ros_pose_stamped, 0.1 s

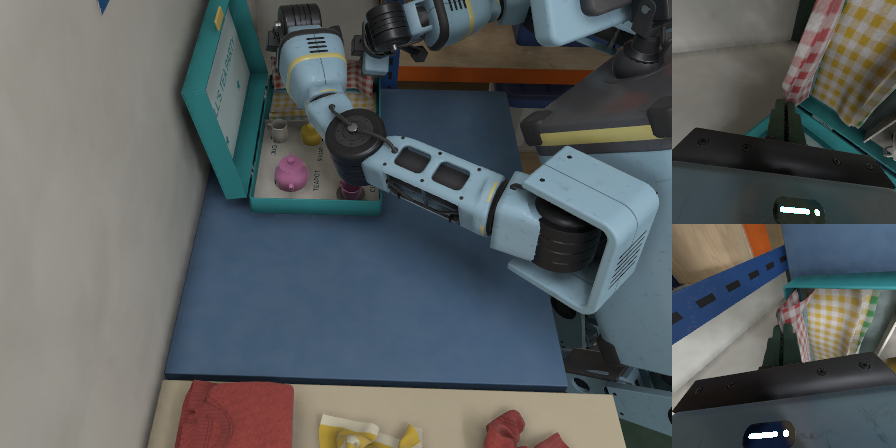R 689 27 104, 54 -30 -79, -55 58 -60, 2. L 817 148 108, 59 -25 -77, -54 58 -61, 3. Base. Camera -139 907 948, 48 -46 -75, -69 -72 0
right_pose: {position: {x: 0.6891, y: 0.0275, z: 0.1036}, orientation: {x: -0.380, y: 0.865, z: -0.259, w: 0.200}}
right_gripper: {position: 0.0021}
left_pose: {position: {x: 0.8170, y: 0.1479, z: 0.1083}, orientation: {x: -0.383, y: 0.859, z: -0.250, w: 0.232}}
left_gripper: {position: 0.0025}
base: {forward: 0.0000, left: 0.0000, turn_left: 0.000}

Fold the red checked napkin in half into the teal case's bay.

right_pose: {position: {x: 0.6855, y: 0.0307, z: 0.0937}, orientation: {x: -0.381, y: 0.862, z: -0.264, w: 0.207}}
right_gripper: {position: 0.0012}
left_pose: {position: {x: 0.8136, y: 0.1512, z: 0.0968}, orientation: {x: -0.381, y: 0.860, z: -0.251, w: 0.231}}
left_gripper: {position: 0.0008}
base: {forward: -0.0001, left: 0.0000, turn_left: 0.000}
